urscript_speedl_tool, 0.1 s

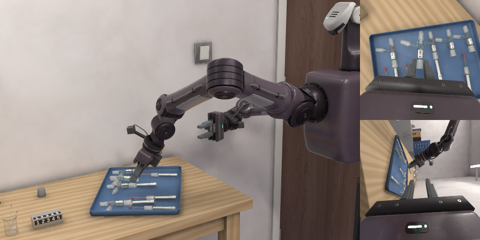R 68 483 1663, -65 0 -76, 0 -100 0, 30. L -165 565 1419, -48 87 13, 27 0 96, 18. Camera 633, -1 25 97, 100 3 0

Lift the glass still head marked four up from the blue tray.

speedl(in_tool([0.000, 0.000, 0.001, 0.00, 0.00, 0.00]), a=5) # right
rq_move(186) # right
speedl(in_tool([-0.021, 0.081, -0.066, -0.53, -0.01, 0.88]), a=5) # left
rq_move(255) # left
